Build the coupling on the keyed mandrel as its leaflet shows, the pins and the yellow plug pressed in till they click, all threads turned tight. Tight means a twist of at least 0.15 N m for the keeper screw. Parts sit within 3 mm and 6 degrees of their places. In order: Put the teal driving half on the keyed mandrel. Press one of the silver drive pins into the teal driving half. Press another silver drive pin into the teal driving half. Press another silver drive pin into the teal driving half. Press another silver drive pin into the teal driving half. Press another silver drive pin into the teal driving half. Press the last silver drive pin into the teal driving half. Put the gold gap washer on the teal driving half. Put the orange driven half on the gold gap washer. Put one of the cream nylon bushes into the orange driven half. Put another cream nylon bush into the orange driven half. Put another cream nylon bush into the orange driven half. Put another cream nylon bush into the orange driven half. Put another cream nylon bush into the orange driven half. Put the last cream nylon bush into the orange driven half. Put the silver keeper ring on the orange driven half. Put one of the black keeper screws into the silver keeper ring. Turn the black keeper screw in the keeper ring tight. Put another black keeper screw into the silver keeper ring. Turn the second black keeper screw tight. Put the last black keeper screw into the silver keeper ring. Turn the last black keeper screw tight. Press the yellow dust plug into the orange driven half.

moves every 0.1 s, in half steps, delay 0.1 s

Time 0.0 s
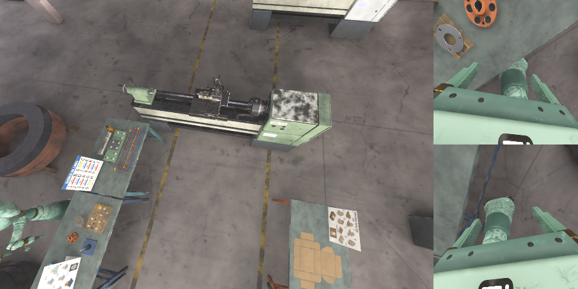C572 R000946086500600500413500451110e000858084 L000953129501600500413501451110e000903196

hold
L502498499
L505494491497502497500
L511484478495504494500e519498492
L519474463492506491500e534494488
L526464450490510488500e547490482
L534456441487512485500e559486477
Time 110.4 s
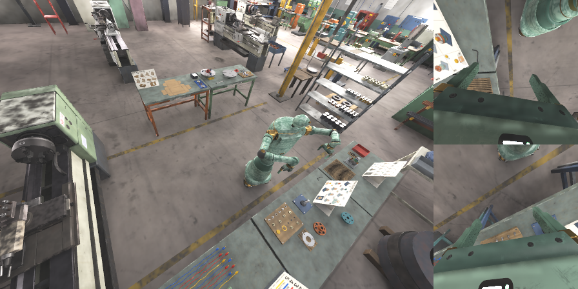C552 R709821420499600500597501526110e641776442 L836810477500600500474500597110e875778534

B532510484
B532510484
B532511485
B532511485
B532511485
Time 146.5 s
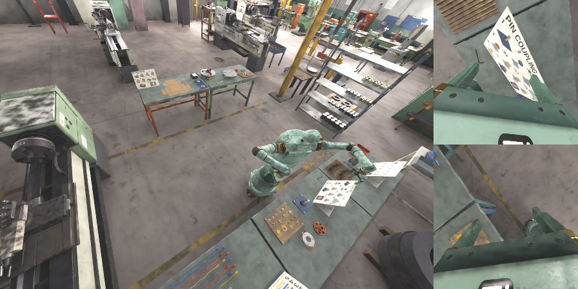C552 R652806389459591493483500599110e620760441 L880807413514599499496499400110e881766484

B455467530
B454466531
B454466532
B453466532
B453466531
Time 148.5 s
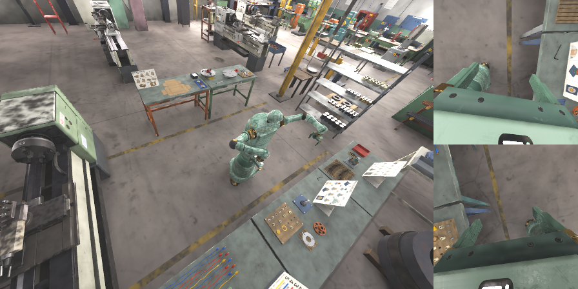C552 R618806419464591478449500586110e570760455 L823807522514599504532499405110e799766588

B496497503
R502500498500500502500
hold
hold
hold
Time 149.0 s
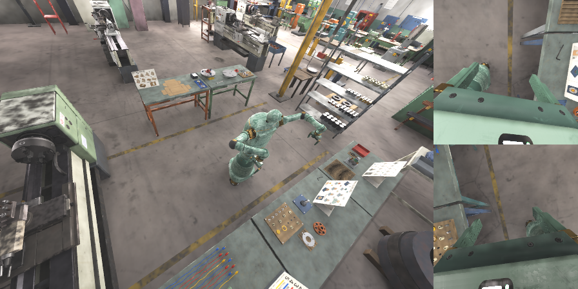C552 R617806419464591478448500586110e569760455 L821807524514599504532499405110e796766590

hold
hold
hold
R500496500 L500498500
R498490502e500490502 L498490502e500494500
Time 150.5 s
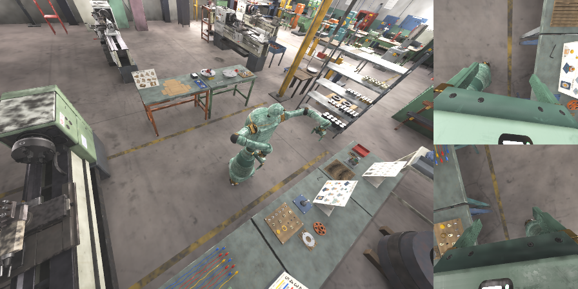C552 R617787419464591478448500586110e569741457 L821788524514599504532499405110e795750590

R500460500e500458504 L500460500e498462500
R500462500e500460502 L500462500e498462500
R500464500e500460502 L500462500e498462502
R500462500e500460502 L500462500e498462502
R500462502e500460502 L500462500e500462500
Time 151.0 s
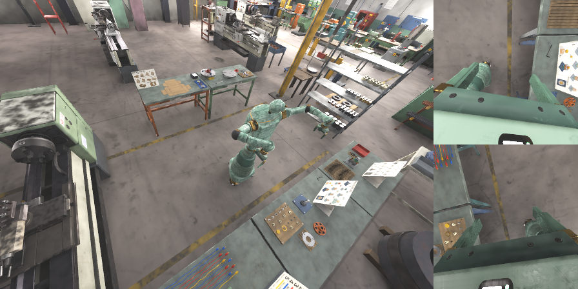C552 R617777419464591478448500586110e570730458 L821777524514599504532499405110e795739590

R500458502e500456502 L498458500e500460500
R500456500e500454502 L498454502e498458502
R500458500e500456502 L500458502e498458502
R498460500e500458502 L500462500e500460500
R500456500e500454502 L500456500e500458500
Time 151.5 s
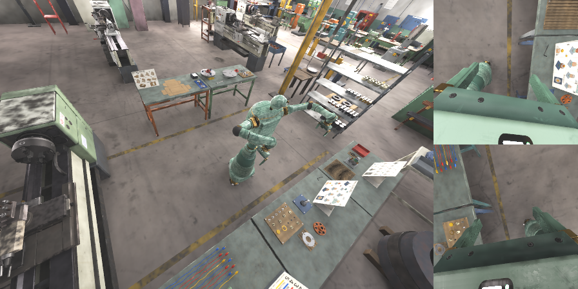C552 R617765419464591478448500586110e570718458 L821766524514599504532499405110e794728590

R500454500e500452502 L500454500e500456500
R500454500e500452502 L500454500e500456500
R500454502e500452502 L500454500e500456500
R500456502e500452502 L500454500e500456500
R500456500e500452502 L500456502e500456500
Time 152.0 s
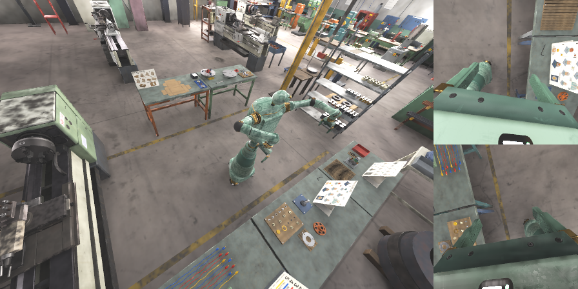C552 R617753419464591478448500586110e570705459 L821754524514599504532499405110e794716589

R500456500e500454502 L500456502e500458500
R500456500e500456502 L500458500e500460500
R498458500e500458502 L498460500e500460500
R498464500e500460500 L498464500e500464500
R500472502e500464498 L500470500e502468502
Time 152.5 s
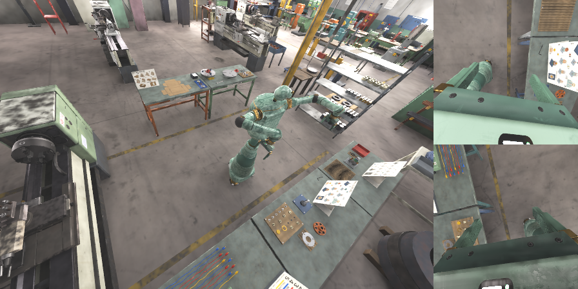C552 R617742419464591478448500586110e570693459 L821743524514599504532499405110e794705589

R500482502e500474498 L500480500e500478502
R500492500
L500498502
R500496500
hold
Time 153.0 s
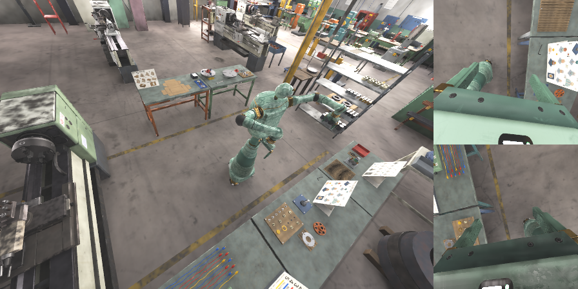C552 R617739419464591478448500586110e570688459 L821739524514599504532499405110e794700589

hold
hold
hold
B498498500
B497495500
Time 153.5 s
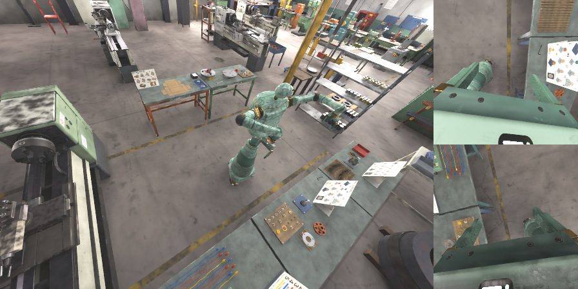C552 R617739419464591478448500586110e570687459 L821739524514599504532499405110e794700590

B496493500
B494492500
B493490500
B492488500
B490486500
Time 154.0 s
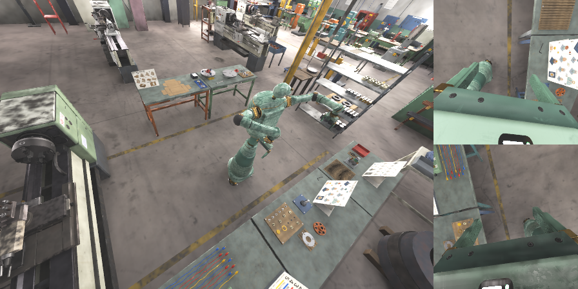C552 R611739419464591478448500586110e564687459 L815739525514599504532499405110e788700590

L498498500 B489484501
B488482501
B486480500
B485479500
B484477500
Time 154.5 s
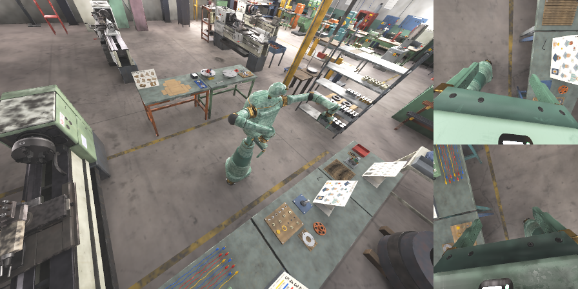C552 R600739420464591478448500586110e555687460 L804739525514599504533499405110e779700591

B483475500
B482473501
B481472501
B480471500
B479469500
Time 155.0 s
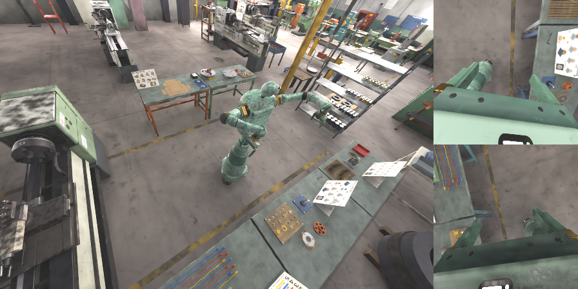C552 R583739421464591478448500585110e539687461 L787739527514599504533499406110e762700592

B478468501
B477467501
B476465500
B476464500
B475463500
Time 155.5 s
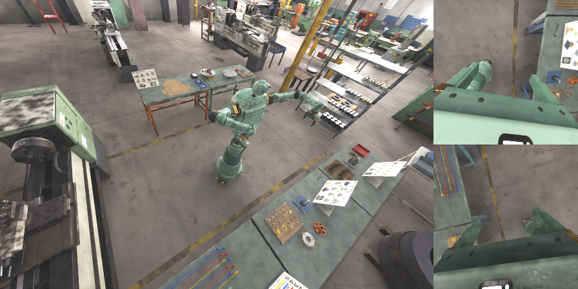C552 R560739422464591478448500585110e513687462 L763739528514599504533499406110e736700593

B474463501
B474462501
B474461500
B473460500
B472460501
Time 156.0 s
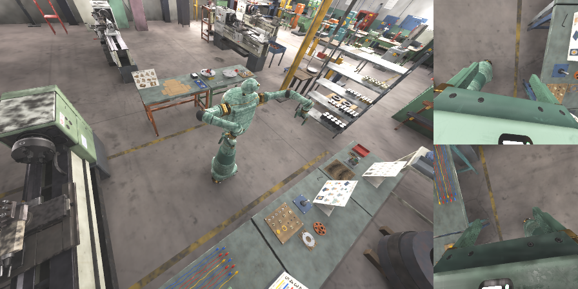C552 R537739423464591478448500585110e493687463 L741739530514599504533499406110e716700595

B472460501
B472459501
B472459500
B472459500
B472459501
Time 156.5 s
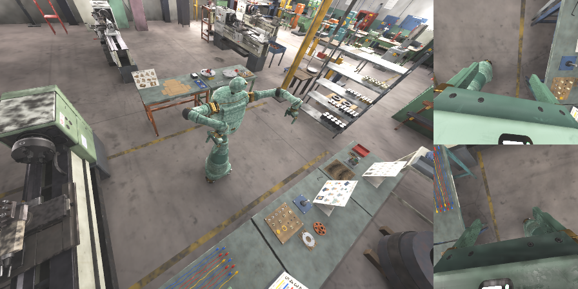C552 R511739425464591478448500585110e466687464 L714739532514599504533499406110e689700596

B472459501
B472459500
B472460500
B473460501
B473460501
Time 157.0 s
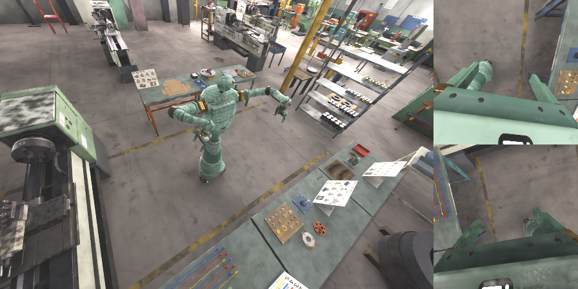C552 R484739426464591478447500585110e440687465 L687739533514599504533499406110e662700598

B473461501
B474462500
B474462500
B475463501
B476464501
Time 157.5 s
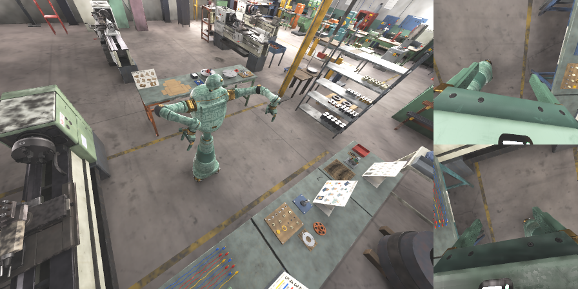C552 R459739427464591478447500585110e414687466 L662739535514599504534499406110e637700600

B476465500
B477467500
B478468501
B479469501
B480470500
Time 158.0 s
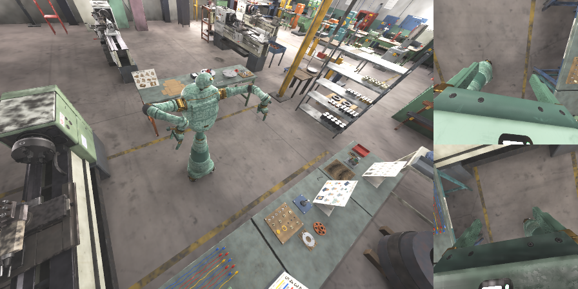C552 R437739428464591477447500585110e392687467 L640739536514599504534499406110e614700601

B480472500
B481474500
B483475500
B484476501
B485478501
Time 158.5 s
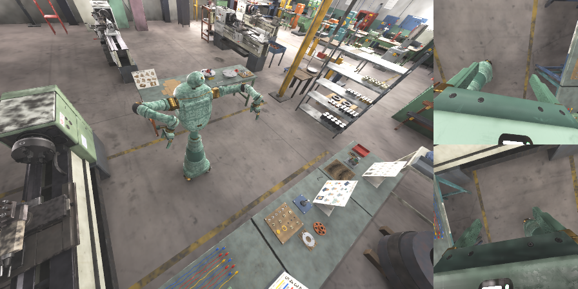C552 R418739429464591477447500585110e371687468 L621739537514599504534499406110e593700602

B487480500
B488482500
B489484500
B490486500
B491487500
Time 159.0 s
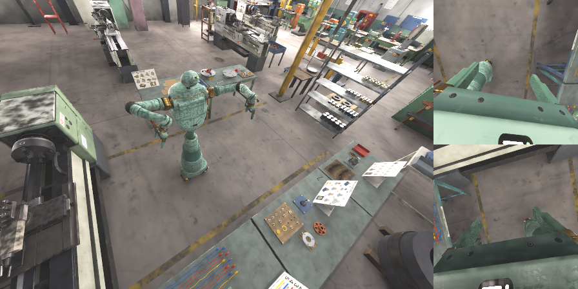C552 R408739429464591477447500585110e362687468 L610739538514599504534499406110e583700603

B492489500
B494492500
B496494500
B497495500
hold
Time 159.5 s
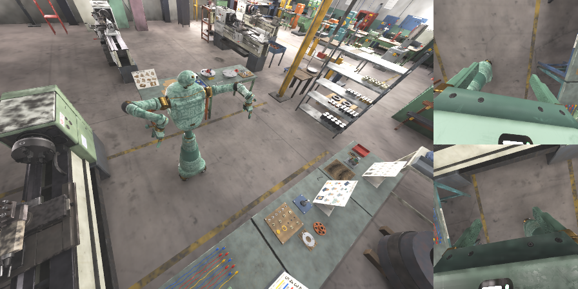C552 R402739430464591477447500585110e355687469 L604739538514599504534499406110e577700603

hold
B499498500
B497496500
B496495501
B495493500
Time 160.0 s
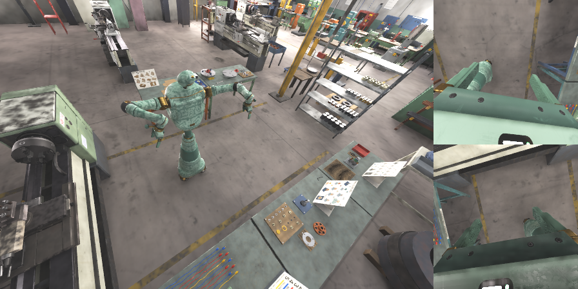C552 R401739430464591477447500585110e353687469 L603739538514599504534500406110e575700603

B494491500
B492489500
B491487500
B490485500
B488483501
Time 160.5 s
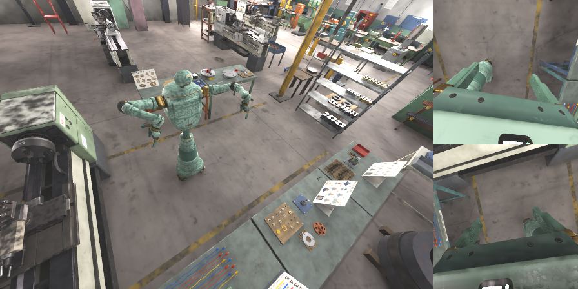C552 R393739430464591477447500585110e345687469 L595739539514599504534499406110e567700604

B487481501
B486479500
B484478500
B483476500
B483475500
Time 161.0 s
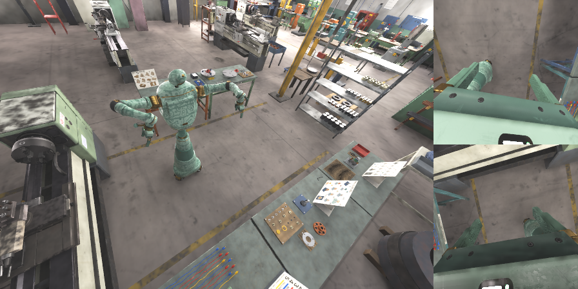C552 R380739430464591477447500585110e334687470 L583739540514599504534499406110e556700604

B482473500
B480472500
B479470501
B478469501
B478468500
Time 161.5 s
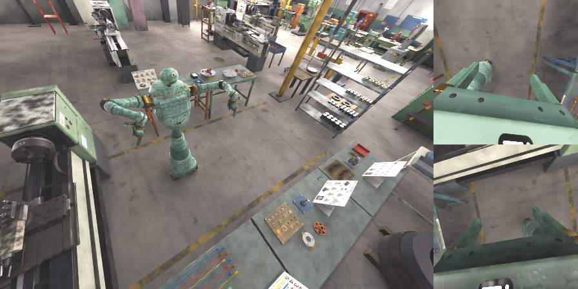C552 R360739431464591477447500585110e312687471 L562739541514599504534499406110e534700606

B477466500
B476465500
B475465501
B475464501
B474462500
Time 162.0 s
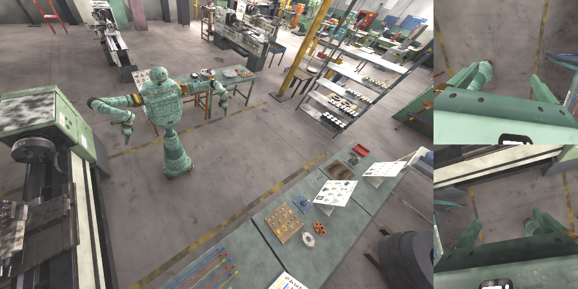C552 R340739432464591477446500584110e295687471 L542739542514599504535500406110e516700607

B473462500
B473461500
B473460500
B472460501
B472460501
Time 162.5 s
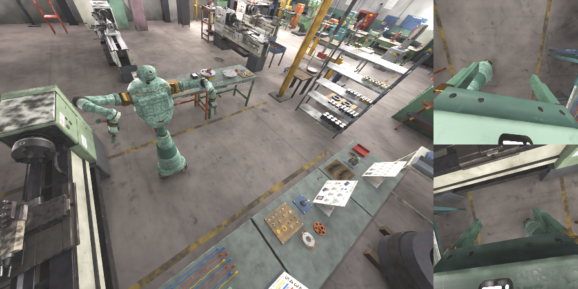C552 R314739433464591477446500584110e269687472 L516739543514599504535499406110e490700608

B472460500
B472459500
B472459501
B471459501
B471459500
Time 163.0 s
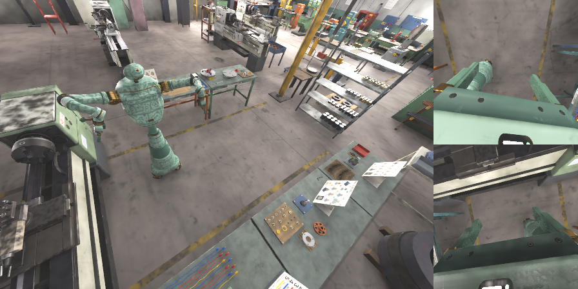C552 R285739434464591477446500584110e237687473 L487739545514599505535499406110e458700610

B472460500
B472460501
B472460501
B473461500
B473461500
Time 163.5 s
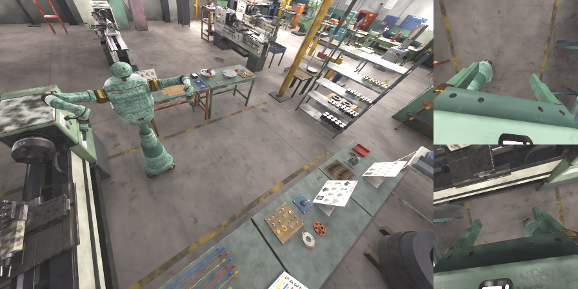C552 R261739436464591477446500584110e216687474 L463739546514599504535499406110e437700611

B474462501
B474463501
B474463500
B475464500
B477466500
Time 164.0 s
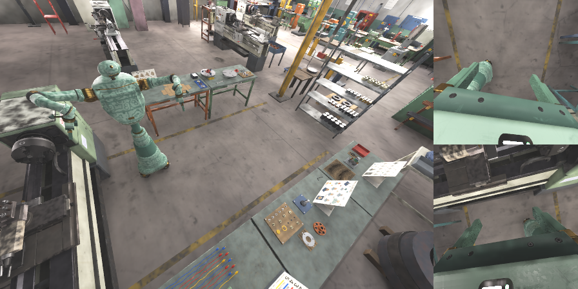C552 R237739437464591477446500584110e191687475 L438739547514599504535499406110e412700612

B477467500
B477467501
B478469501
B480470500
B481472500
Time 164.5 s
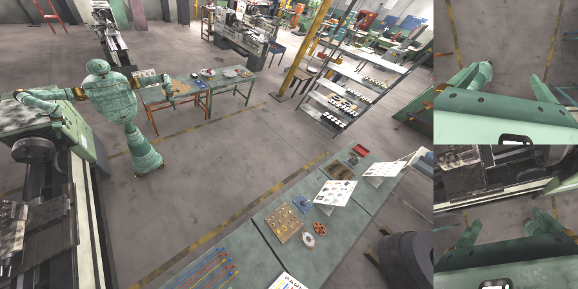C552 R216739437465591477446500584110e170687476 L417739549514599505535499406110e390700613

B481473500
B482475500
B484476500
B485478501
B485480501
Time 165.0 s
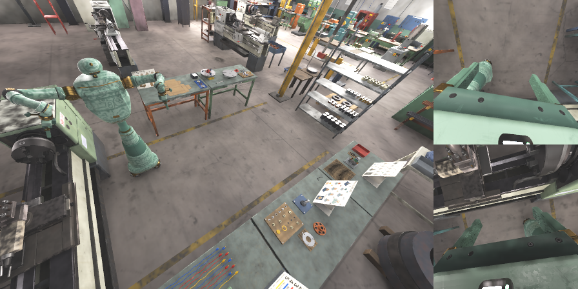C552 R199739438465591477446500584110e153687476 L400739549514599504535499406110e373700614

B487481500
B489483500
B490485500
B490487500
B492489500
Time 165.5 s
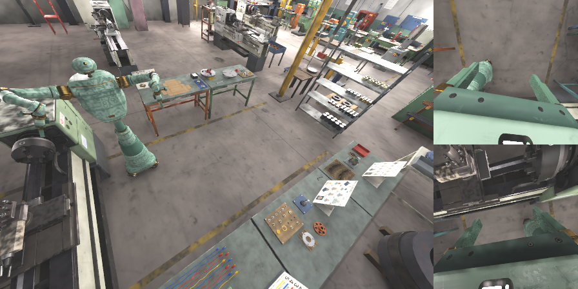C552 R188739438465591477446500584110e141687477 L389739550514599505535499406110e361700614

B494491500
B495492500
B496494500
hold
B499499500
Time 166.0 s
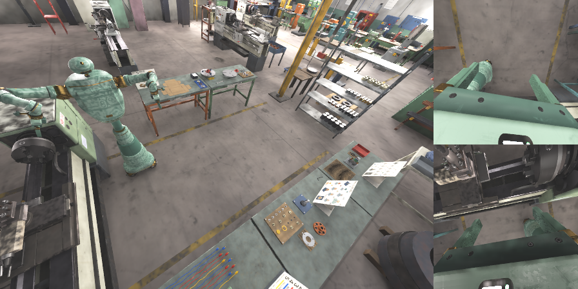C552 R182739438465591477446500584110e135687477 L383739550514599505535499406110e355700614

hold
hold
hold
hold
hold
